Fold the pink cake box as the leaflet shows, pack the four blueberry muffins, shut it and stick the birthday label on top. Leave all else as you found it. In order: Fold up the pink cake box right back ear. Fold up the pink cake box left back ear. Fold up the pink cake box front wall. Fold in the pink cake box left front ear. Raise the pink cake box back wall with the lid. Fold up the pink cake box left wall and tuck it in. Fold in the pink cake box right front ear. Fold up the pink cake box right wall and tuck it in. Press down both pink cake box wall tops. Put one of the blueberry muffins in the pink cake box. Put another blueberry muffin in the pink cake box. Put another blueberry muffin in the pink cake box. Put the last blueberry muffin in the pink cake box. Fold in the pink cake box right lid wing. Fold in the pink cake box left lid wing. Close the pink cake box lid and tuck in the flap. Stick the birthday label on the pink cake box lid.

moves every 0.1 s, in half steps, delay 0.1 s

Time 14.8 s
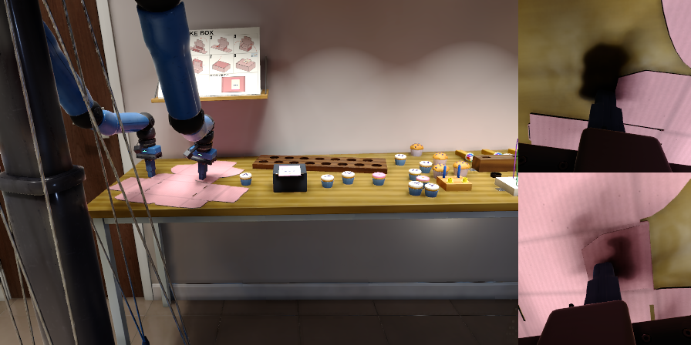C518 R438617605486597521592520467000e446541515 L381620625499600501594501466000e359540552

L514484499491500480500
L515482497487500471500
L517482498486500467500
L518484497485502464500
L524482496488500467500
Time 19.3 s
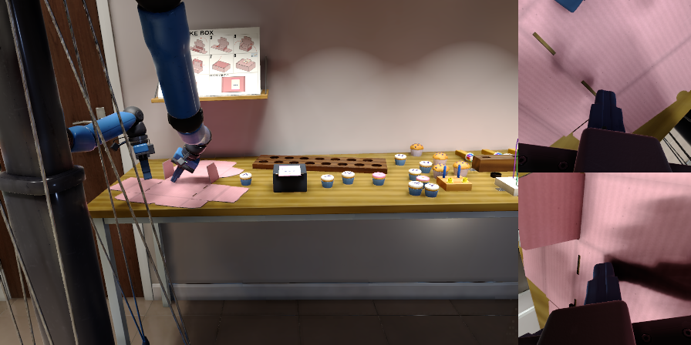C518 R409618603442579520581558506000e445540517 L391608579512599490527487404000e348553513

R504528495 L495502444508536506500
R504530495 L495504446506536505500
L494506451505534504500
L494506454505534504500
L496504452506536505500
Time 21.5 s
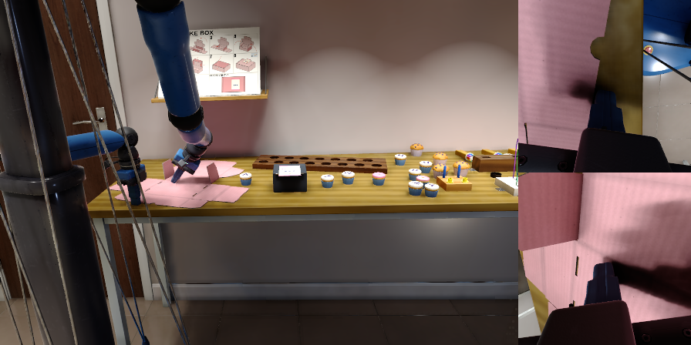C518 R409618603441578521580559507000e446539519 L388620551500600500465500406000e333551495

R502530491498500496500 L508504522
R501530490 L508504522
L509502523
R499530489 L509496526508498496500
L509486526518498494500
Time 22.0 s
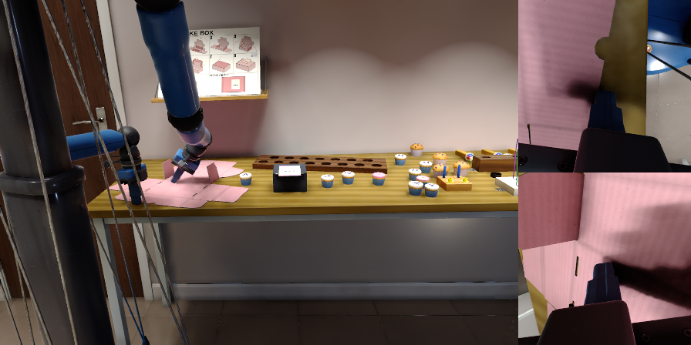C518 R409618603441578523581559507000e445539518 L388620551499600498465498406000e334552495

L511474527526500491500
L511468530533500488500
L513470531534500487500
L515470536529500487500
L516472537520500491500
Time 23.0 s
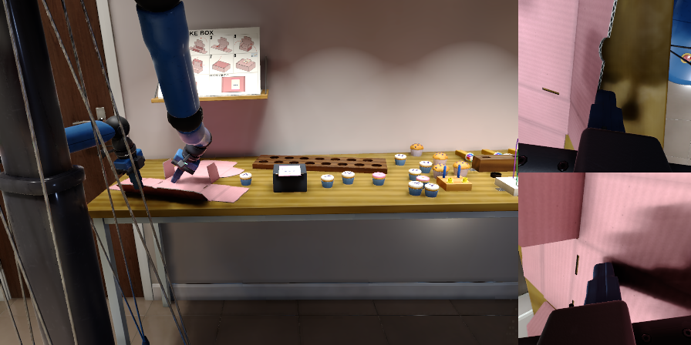C518 R409618603441578523581559507000e445540517 L392607561509596525466526410000e329550492

R502530494 L523486566
L523496569
R503530497 L525510570
L523526569
L516528552
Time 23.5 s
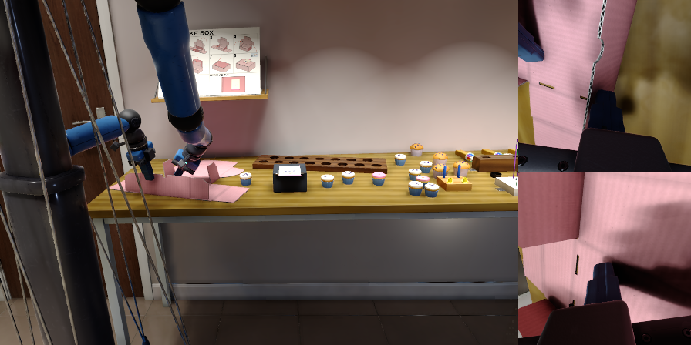C518 R409618603441578522580559507000e446539519 L398607577510596526467527410000e341553502

L508518528
L503508515
L501506511
hold
L501506511
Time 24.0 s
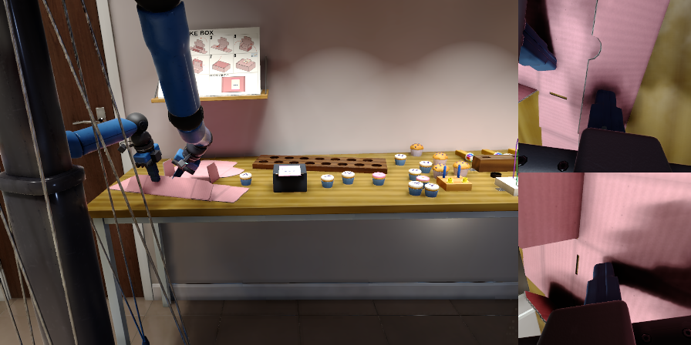C518 R409618603441578522580559507000e446539519 L399609580510596525467527410000e343553504

L503506513
L501508511
L501508511
L503508513
L503508513
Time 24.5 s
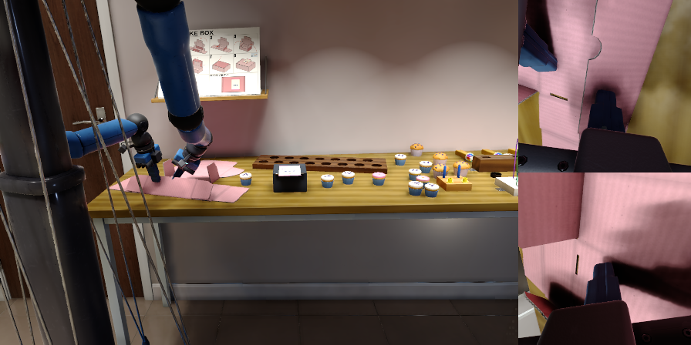C518 R409618603441578522580559507000e446539519 L399610581510596525467527410000e343553505

L503508513
L503510513
L503510513
L503510513
L503510513
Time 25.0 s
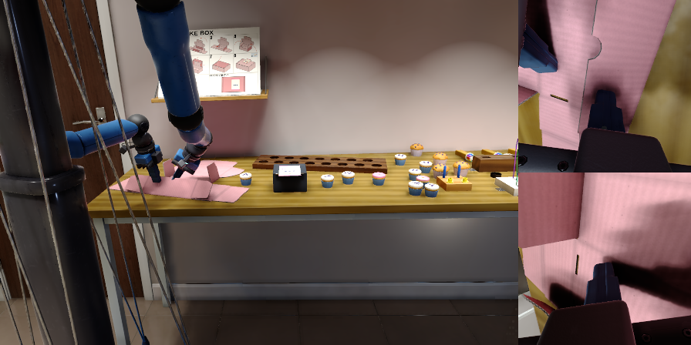C518 R409618603441578522580559507000e445539519 L399611581510596526467527410000e344553505

L503512513
L503512513
L503512513
L503512513
L503512513
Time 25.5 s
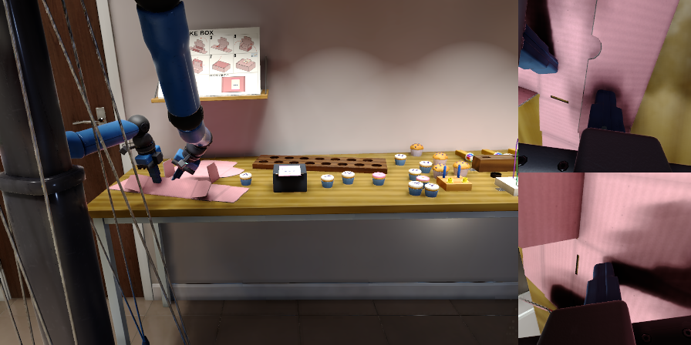C518 R409618603441578522580559507000e445539519 L400611582510596526467527410000e344553506

L503514513
L503514513
hold
hold
hold
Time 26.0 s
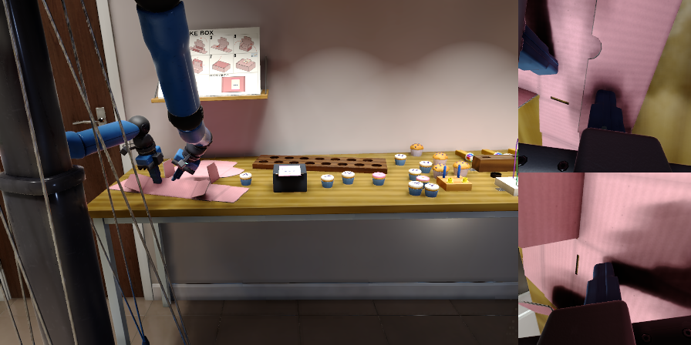C518 R409618603441578522580559507000e445539519 L400612582510596526467528410000e344553506

L501510511
hold
hold
L503510513
L503510515
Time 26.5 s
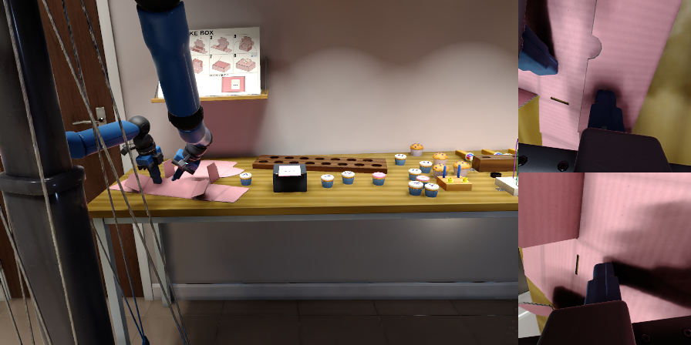C518 R409618603441578522580559507000e446539519 L400612582510596526467527410000e344553506

L501508514
L503506513
L501504511
L501502511
L501502511
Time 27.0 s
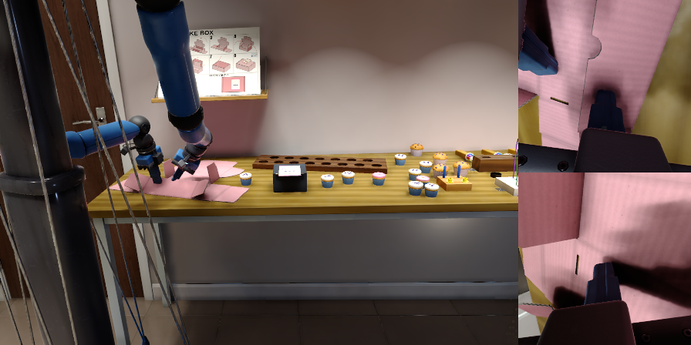C518 R409618603441578522580559507000e446539519 L400612582510596525467527410000e344553506

L501500511
L501500508
L501500508
L501500508
L501498508
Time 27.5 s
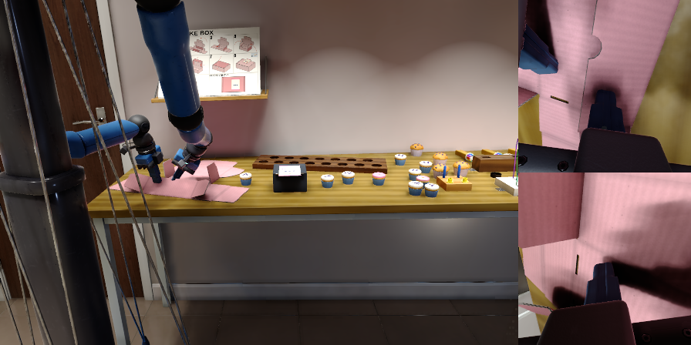C518 R409618603441578521580559507000e446539519 L399611582509596525467527410000e344553506

L499498507
L501498506
L501498506
L501498506
L501498506
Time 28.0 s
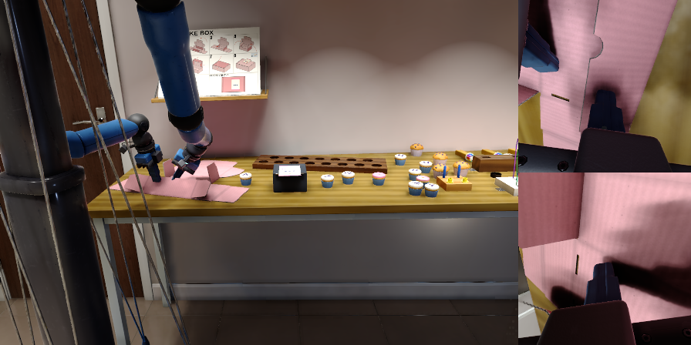C518 R409618603441578521580559507000e446539519 L399610581510596526467527410000e344553505

L500500503
L500500503
L500500503
L500500503
L498498499
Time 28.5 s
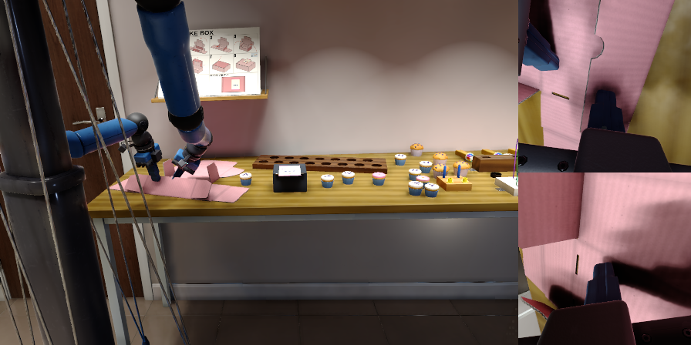C518 R409618603441578521580559507000e446539519 L399609581510596526467528410000e343553504

L493488486
L489482473
L485484464
L485492462
L484500460
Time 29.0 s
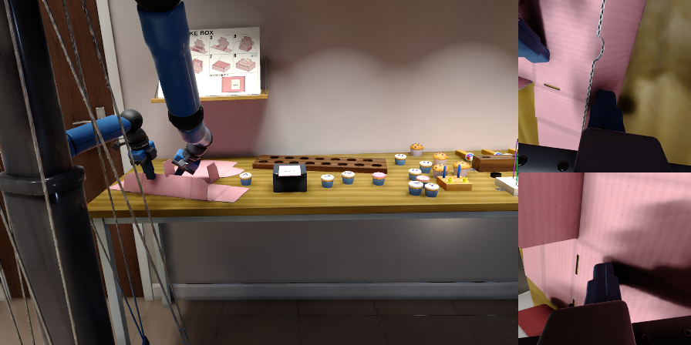C518 R409618603441578521580559507000e446539519 L395604571510596526467528410000e337552498

L481508461
L460526470498500499500
L437544479498500496500
L425550490498500496500
L426546501498500496500
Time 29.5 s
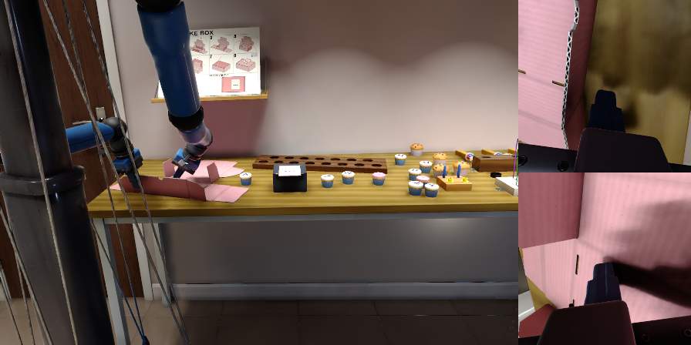C518 R409618603441578521580559507000e446539519 L382612564512596525467528410000e329549485

L432538519
L440528538
L458514554498496499500
L476502560497494495500
L496496564495492493500
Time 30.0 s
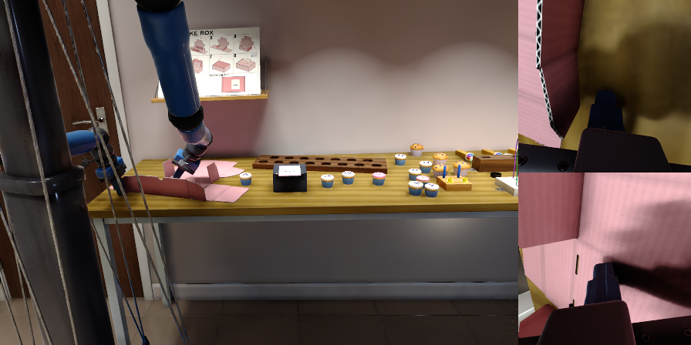C518 R409618603441578521580559507000e446539519 L369617573515596524470528409000e339550484

L510494563495490493500
L528492557494488492500
L540492549494486492500
L553492536495486493500
L560492522494486498500
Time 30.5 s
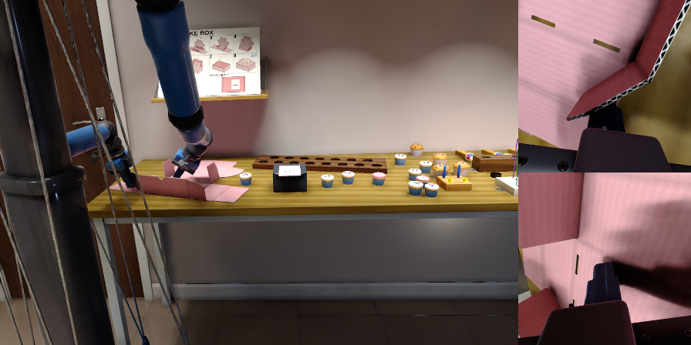C518 R409618603441578521580559507000e446539519 L377615586519596522483525405000e343552498

L560494503485486503500
L556496492475486505500
L556498486472486505500
L555498481474488507500
L551498470479490506500
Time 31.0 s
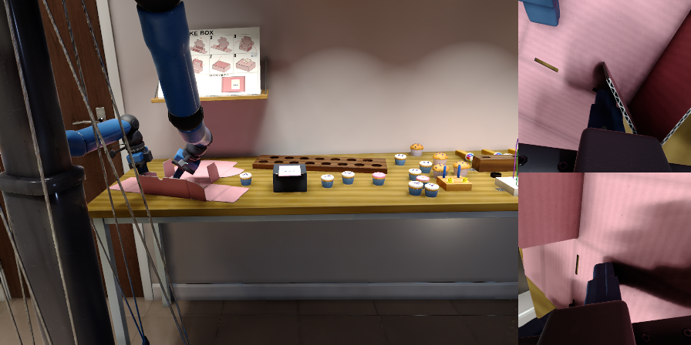C518 R409618603441578521580559507000e446539519 L392613583512599504495505400000e347553510

L544500466485492503500
L525502479492494501500
L510502498
hold
hold
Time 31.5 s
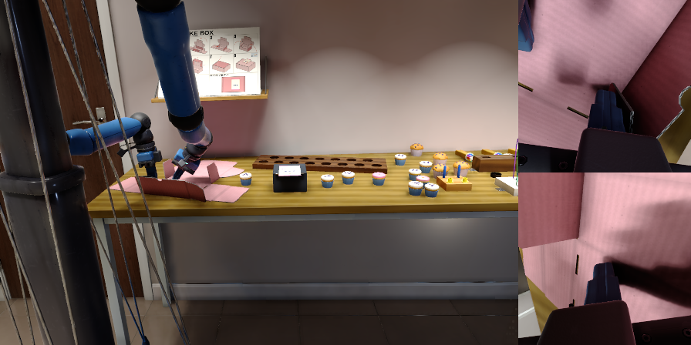C518 R409618603441578521580559507000e446539519 L398613577510599499500499400000e348553512

hold
hold
hold
L501506508
hold
hold
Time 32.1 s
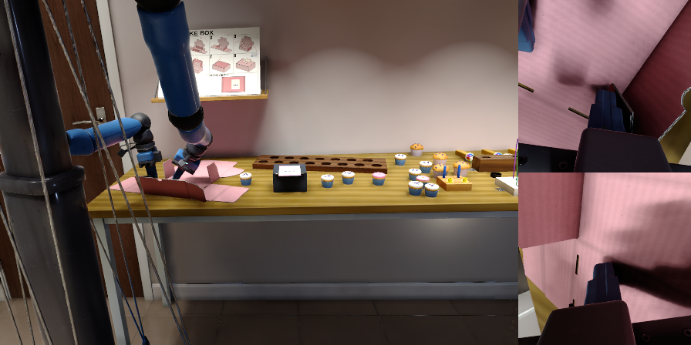C518 R409618603441578521580559507000e446539519 L398613578511599499499499400000e349553512

hold
L505502504
L523502501497498497500
L543502499494498495500
L549502497494496495500
R503526497 L547502497494496495500
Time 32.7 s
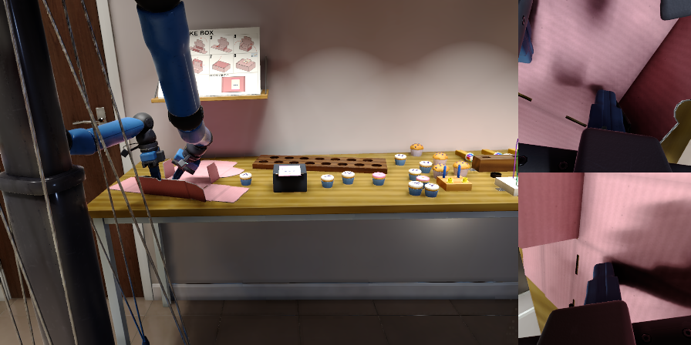C518 R409618603441578521580559507000e446539519 L404613577513599496501496400000e351553515

R503510500 L530500504495494496500
R507486504498502496536 L508502512497490500500
R529454493 L496502517499486502500
R552426481 L493502518499484504540
R566416471500500497500 L500504516501486508540
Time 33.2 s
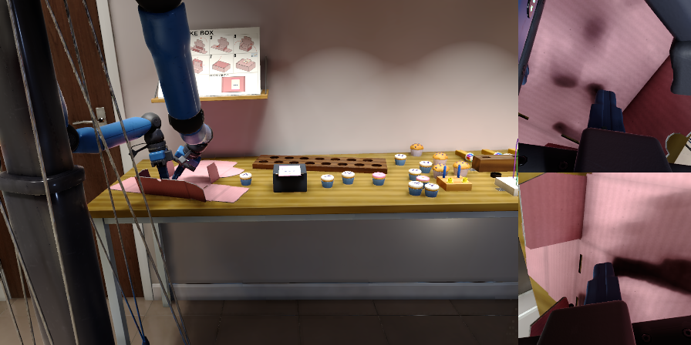C518 R415609602442579521581558505003e447543511 L408613580514599495512493401000e353552518

R567420475498502493500 L506506515504488511540
R569444489492508485500 L507508519505490512540
R565470507486514476500 L505510522504490511540
R558490517483518470500 L505512522504490511537
R551500519482518469500 L505512519504490511500
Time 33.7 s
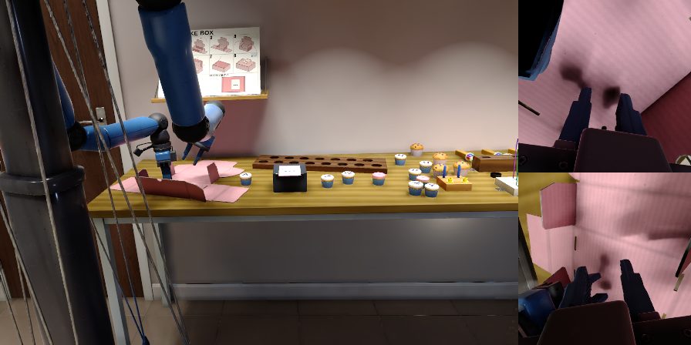C518 R431596599455587519588547496036e450544509 L410615584504600499521498402045e358551523

R547502518482516469500 L504518511502494507500
R546502520483516470500 L502526501
R544504519483518470500 L498528496
R544504519483518470500 L498522496
R546504520483516470500 L495524496
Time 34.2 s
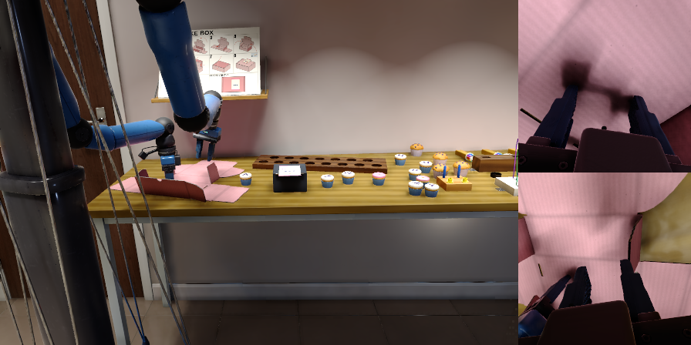C518 R443597604484598508595518475036e449537521 L410619586500600500525500403060e360550525

R543504520483516473500
R527502515488510483500
hold
hold
hold
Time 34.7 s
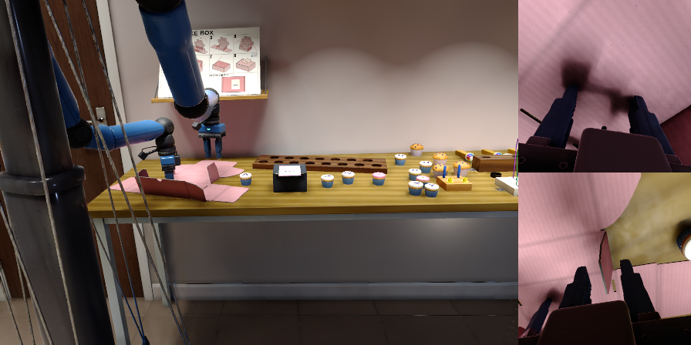C518 R450597607500600499594500465036e448532528 L410619586500600500525500403060e360550525

hold
R502504504500500500500
hold
R502504501
hold
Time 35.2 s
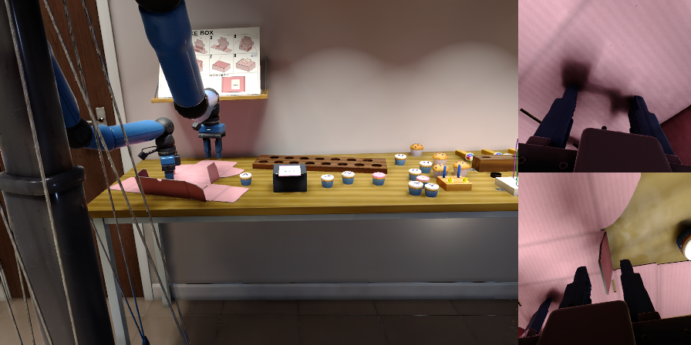C518 R451597607500600500594500465036e448532528 L410619586500600500525500403060e360550525

hold
hold
R502516504500500500497
R503532503
R503538500
R503536500500502500497
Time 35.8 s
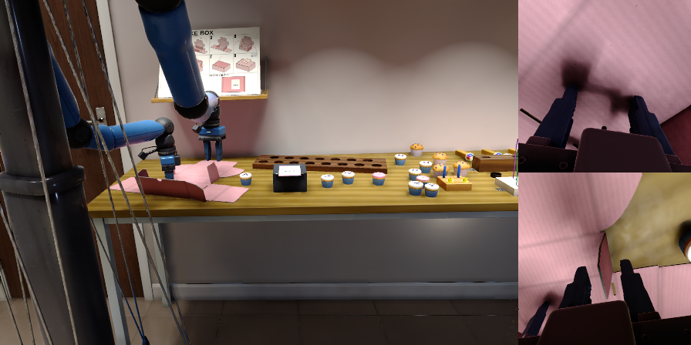C518 R451602606500600500594500465033e448532528 L410619586500600500525500403060e360550525

R504528501
R506518502500500500497
R504510501
R502504501500500500497
hold
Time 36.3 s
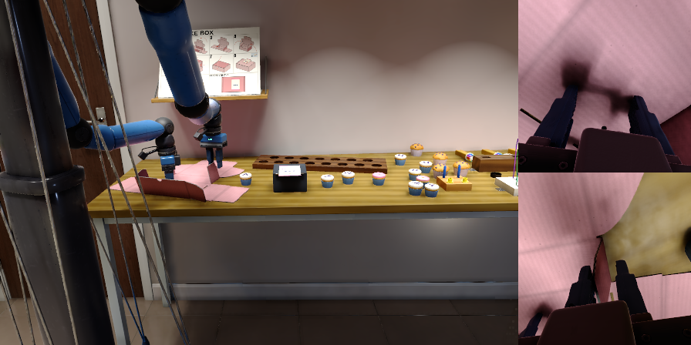C518 R452607606500600500594500465024e449532528 L410619586500600500525500403060e360550525

R500502503500500500497
hold
R502502504500500500497
hold
R500502503500500500497
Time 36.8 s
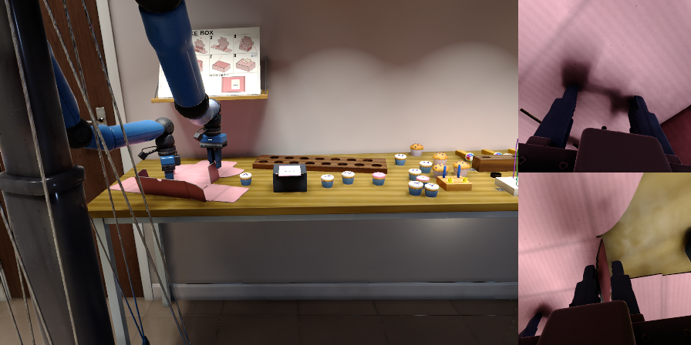C518 R452607606500600500594500465018e449532528 L410619586500600500525500403060e360550525

R500502503
R500502503499500502497
hold
R502502504500500500497
hold
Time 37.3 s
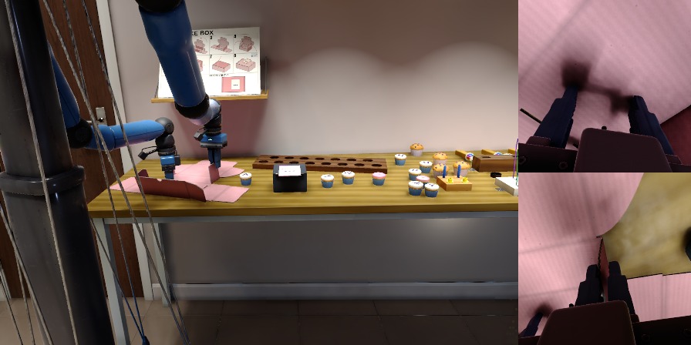C518 R452606606500600500594500465008e449532528 L410619586500600500525500403060e360550525

R500502503500500500497
hold
hold
hold
R493492486507500498500
R487482469515500494500
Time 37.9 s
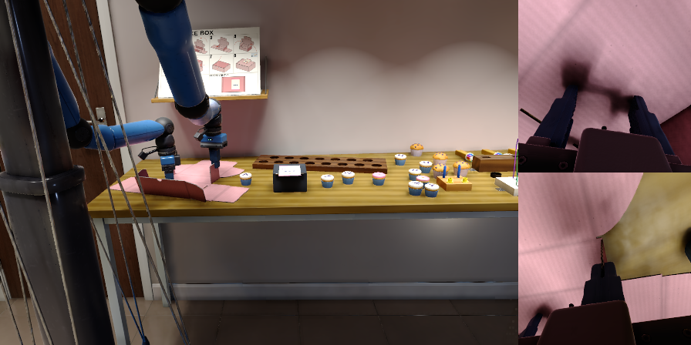C518 R452606606500600501593500465002e448535525 L410619586500600500525500403060e360550525

R483480457516500493500
R482486453515500494500
R481494451515500494500
R480502449514500496500
R480510449514500496500
